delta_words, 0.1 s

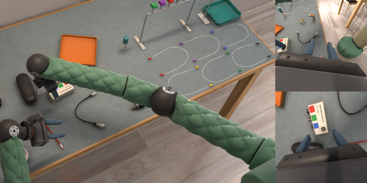R -130 1517 1001, 19 97 15, 62 0 -78, 74. L -67 1430 764, 81 46 37, 30 22 -93, 40. Camera 2396, 13 82 55, 99 -16 0

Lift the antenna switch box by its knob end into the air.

R down 6 away 1 L right 0
